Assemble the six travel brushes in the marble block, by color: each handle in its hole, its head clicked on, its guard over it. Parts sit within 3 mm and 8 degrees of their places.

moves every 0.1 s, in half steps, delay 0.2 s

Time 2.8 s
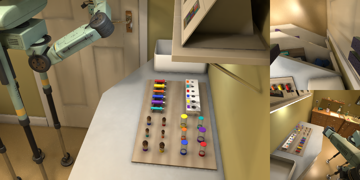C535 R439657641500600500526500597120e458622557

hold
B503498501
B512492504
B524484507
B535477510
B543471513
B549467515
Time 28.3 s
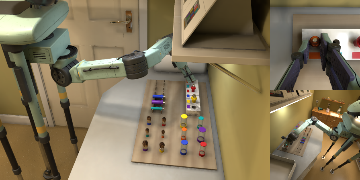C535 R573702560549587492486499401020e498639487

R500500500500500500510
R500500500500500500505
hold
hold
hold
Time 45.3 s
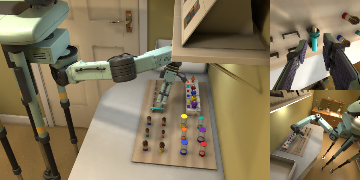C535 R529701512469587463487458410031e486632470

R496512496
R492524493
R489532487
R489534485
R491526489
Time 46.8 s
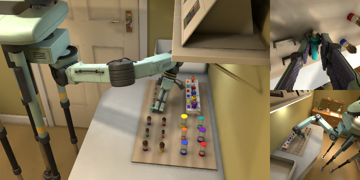C535 R526709508469587463487457411022e485635467

R518452503498498470500
R531450514499498452500e465458484
R542458530498496440500e475484481
R555472555498496434500e498502496
R565486576500496434500e525522515
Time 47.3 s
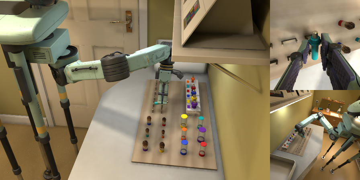C535 R531699510495592462477462410022e479628464

R570494590498496434500e540520536
R570496594498494434500e545508555
R570496598498494434500e548502569
R570496596500494434500
R567498584498494438500
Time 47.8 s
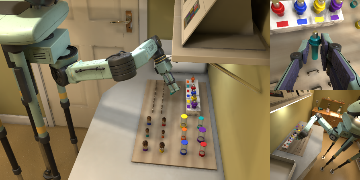C535 R548696532550578461463479410022e485630471

R568500572498496442500
R567502544499496456500
R565504520500496468500
R548504501499498482500
R532506496499500490500
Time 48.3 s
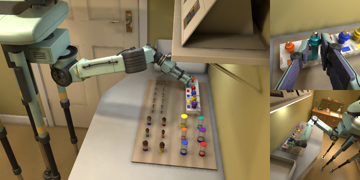C535 R566695550581545463460498408022e497635489

hold
R506502498498500498500
hold
hold
hold
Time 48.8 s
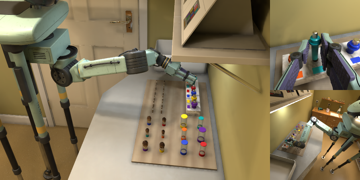C535 R572696549584539464461500408022e498637491

R500504500
R502508500
R502510500
R500512500
R496510500502498508500
R492510502507496520500
R492510502512496527500
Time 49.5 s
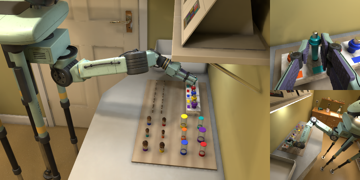C535 R573698549585539463460500408022e499638492

R492508502514494533500
R494508500514494537500
R498506500514494539500
R500506500514494539500e493498484
R502506498514494537500
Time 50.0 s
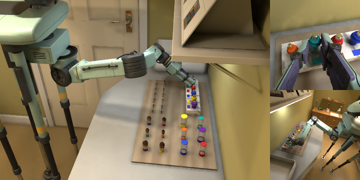C535 R571700550573562472465499406022e496638485

R502506498512494535500
R502506498510494535500
R500504500507496524500
hold
hold
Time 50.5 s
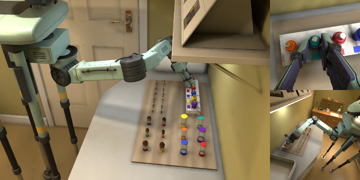C535 R571702549550585483470499405022e496640482

R500502500500500500510
R500502500500500502505
hold
hold
hold
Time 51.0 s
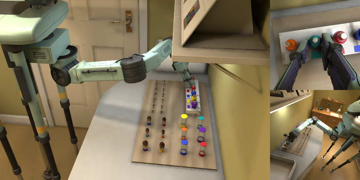C535 R571702550546588485471499404027e496640482

R492494500
R482488501
R466476502
R450468501500498500500
R443470481498488504500
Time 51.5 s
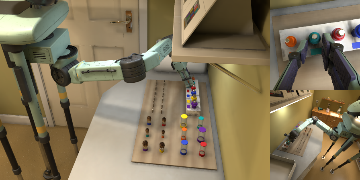C535 R568700550546588485471499404027e495639481

R445478455494474508500
R451488423493460512500
R456494401493448516500
R457498384491442519500
R459500386491442519500
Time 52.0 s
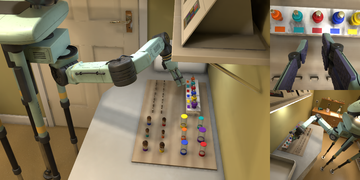C535 R554694539543590492493494400027e486634468

R457500382491440519500
R457500384491440519500
R457500384491440519500e424532444
R457498380489440521500e431532454
R457498380489440521500e438524464
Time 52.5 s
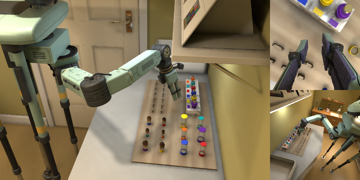C535 R543694508530595504546489412027e462639445

R459500382491440519500
R457500382491440519500
R457502386489442519500
R464510400489444517500
R471520422489448515500
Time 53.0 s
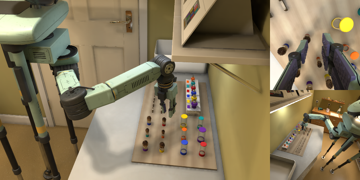C535 R532693477510599507587494451027e446646435

R483528451491460511500
R493526478492474504500
R500518494494488502500
R500508498496496500500
hold
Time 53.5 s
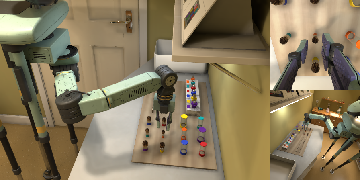C535 R526698463500600501599500484027e441648433

R500498500500500500500
R500498500
R500500500
R500512500
R500526500
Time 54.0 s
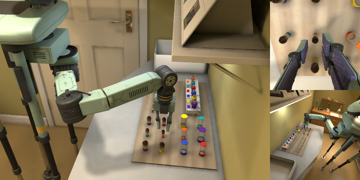C535 R526699463500600500599500486027e442648433

R500542500
R500552500
R500546500
R500530498500500500480
R500516500
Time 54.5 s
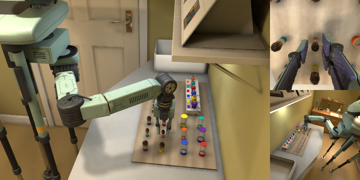C535 R526707463500600500599500486027e442652433

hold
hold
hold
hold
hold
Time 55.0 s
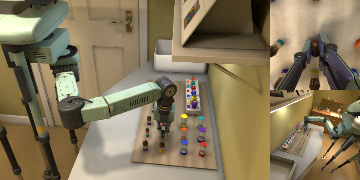C535 R526711463500600500599500486012e442654432

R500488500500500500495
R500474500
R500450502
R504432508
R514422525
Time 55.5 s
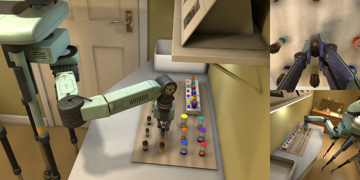C535 R526708463500600500599500486011e441653433

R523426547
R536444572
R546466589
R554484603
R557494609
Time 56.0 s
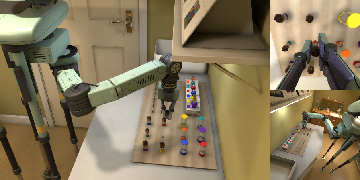C535 R532690474499600500599501486012e449643437

R557500611
R555500607
R555500607
R555500609
R555502611
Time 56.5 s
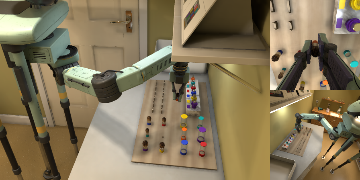C535 R547689503499600500599501486011e471640451

R555502607
R557500611
R557500607
R555500607
R554502603
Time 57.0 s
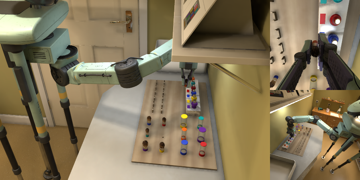C535 R560689529499600500599501486011e491640474

R550504597
R541508580
R529510554
R518510529
R509506509
